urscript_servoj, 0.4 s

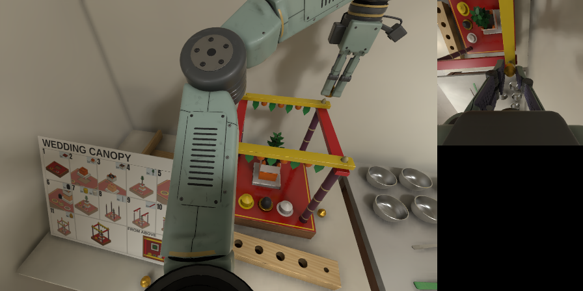R joints 10 121 80 64 66 111 39, 604 -412 1115, 1 0 -100, 86 -50 1, 21. Torso joints 612. Base. Head -14 44. Camera 236 -20 1345, 69 -18 -70, -25 -97 0
servoj([0.1811, 2.1044, 1.3990, 1.1133, 1.1463, 1.9341, 0.6780])
rq_move(210)
set_torso([0.612])
set_base([0.000, 0.000, 0.0000])
set_head([-0.2489, 0.7717])

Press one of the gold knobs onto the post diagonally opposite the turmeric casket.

servoj([0.1777, 2.0995, 1.4000, 1.1195, 1.1488, 1.9274, 0.6775])
rq_move(255)
set_base([0.000, 0.000, -0.0001])
